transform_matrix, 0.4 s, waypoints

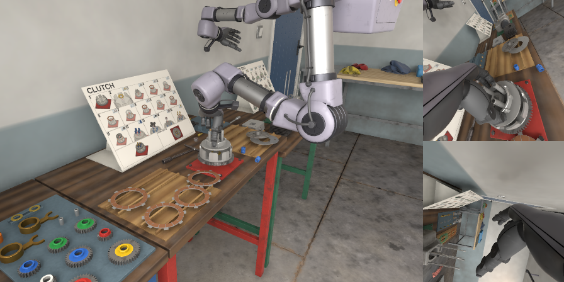R 643 -365 338, -59 -67 -45, 68 -71 16, 96, tips 15 -12 123, 26 105 124, 5 106 125, -16 106 122, -40 102 103. L 305 196 103, 0 0 -100, -54 84 0, 61, tips 15 -8 125, 24 -82 125, 5 -85 125, -12 -43 55, -28 -40 51. Base. Camera -277 896 492, 60 -69 -40, -75 -66 2
right matrix: 0.429 0.684 -0.590 0.643 0.209 -0.711 -0.672 -0.365 -0.879 0.164 -0.448 0.338; gripper: 0.096; thumb: 0.015 -0.012 0.123; index: 0.026 0.105 0.124; middle: 0.005 0.106 0.125; ring: -0.016 0.106 0.122; little: -0.040 0.102 0.103
left matrix: -0.839 -0.545 -0.001 0.305 -0.545 0.839 0.000 0.196 0.001 0.001 -1.000 0.103; gripper: 0.061; thumb: 0.015 -0.008 0.125; index: 0.024 -0.082 0.125; middle: 0.005 -0.085 0.125; ring: -0.012 -0.043 0.055; little: -0.028 -0.040 0.051
base: 0.000 0.000 0.000

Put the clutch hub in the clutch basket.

right matrix: 0.418 0.690 -0.591 0.643 0.220 -0.708 -0.671 -0.365 -0.881 0.151 -0.448 0.338
left matrix: -0.840 -0.543 -0.001 0.305 -0.543 0.840 -0.002 0.195 0.002 -0.001 -1.000 0.096; gripper: 0.046; thumb: 0.016 -0.028 0.123; index: 0.023 -0.073 0.124; middle: 0.005 -0.074 0.123; ring: -0.012 -0.042 0.056; little: -0.027 -0.040 0.051
base: 0.000 -0.001 0.000
